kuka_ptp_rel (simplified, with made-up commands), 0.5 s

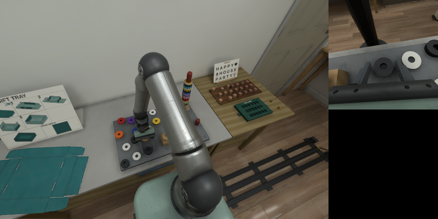R joints -4 57 10 111 4 56 13, 330 109 41, -70 5 -72, 7 100 0, 59. Torso joints 583. Base. Head -19 52. Camera 4 125 818, 58 -20 -79, -33 -94 0

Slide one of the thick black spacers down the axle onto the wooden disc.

PTP_REL {A1 0.28, A2 0.07, A3 0.20, A4 0.07, A5 0.06, A6 -0.30, A7 -0.38}
GRIP(33.5)
